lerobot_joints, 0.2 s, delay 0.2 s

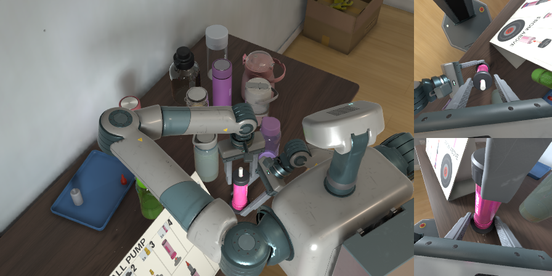R joints 16 31 -45 131 -131 71 -15, 407 12 767, 15 71 -69, 98 -21 0, 70. L joints 100 17 -102 128 -88 77 -84, 408 13 915, 0 0 -100, 24 97 0, 65. Torso joints 668. Base. Camera -386 584 2245, 56 -32 -76, -53 -85 -3
{"right_j1.pos": 16.5, "right_j2.pos": 30.9, "right_j3.pos": -45.4, "right_j4.pos": 131.4, "right_j5.pos": -130.9, "right_j6.pos": 70.6, "right_j7.pos": -14.9, "right_grip.pos": 55, "left_j1.pos": 99.8, "left_j2.pos": 16.9, "left_j3.pos": -101.8, "left_j4.pos": 127.5, "left_j5.pos": -87.9, "left_j6.pos": 77.5, "left_j7.pos": -84.3, "left_grip.pos": 51, "t1.pos": 667.9, "forward.pos": 0.0, "left.pos": 0.0, "turn_left.pos": 0.0}

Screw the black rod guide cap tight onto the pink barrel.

{"right_j1.pos": 16.7, "right_j2.pos": 30.8, "right_j3.pos": -45.5, "right_j4.pos": 131.5, "right_j5.pos": -131.0, "right_j6.pos": 71.2, "right_j7.pos": -14.6, "right_grip.pos": 47, "left_j1.pos": 100.9, "left_j2.pos": 16.7, "left_j3.pos": -102.8, "left_j4.pos": 127.8, "left_j5.pos": -87.7, "left_j6.pos": 76.2, "left_j7.pos": -24.6, "left_grip.pos": 51, "t1.pos": 666.1, "forward.pos": 0.0, "left.pos": 0.0, "turn_left.pos": 0.0}
